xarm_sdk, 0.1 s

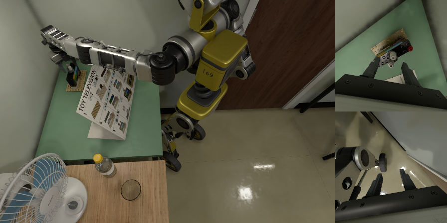R 85 -271 575, 0 0 -100, 18 -98 0, 48. L 612 325 888, -1 -1 -100, -3 -100 1, 60. Base. Camera -241 583 1677, 29 -42 -86, -78 -63 4
right.set_servo_cartesian([84.7, -271.5, 575.5, -179.9, 0.2, 10.5])
right.set_gripper_position(368)
left.set_servo_cartesian([612.1, 325.2, 887.9, 179.7, 0.7, -1.7])
left.set_gripper_position(461)
base.move(0.0, 0.0, 0.0)

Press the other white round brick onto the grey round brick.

left.set_servo_cartesian([609.7, 326.0, 909.0, 179.7, 0.6, -1.7])
